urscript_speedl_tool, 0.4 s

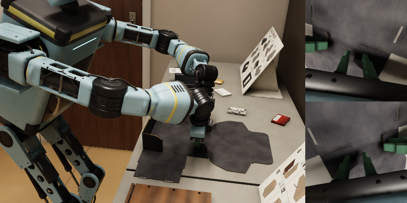R 174 639 1030, 8 91 40, 20 -40 89, 29. L 198 639 1136, -8 92 -39, 19 40 90, 30. Base. Camera 669, 1 43 90, 100 -1 0

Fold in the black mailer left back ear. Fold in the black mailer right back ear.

speedl(in_tool([0.001, -0.004, -0.075, 0.11, 0.00, 0.00]), a=5) # right
rq_move(186) # right
speedl(in_tool([-0.002, 0.006, -0.072, -0.11, 0.00, 0.00]), a=5) # left
rq_move(186) # left
set_base([0.000, 0.000, 0.000])
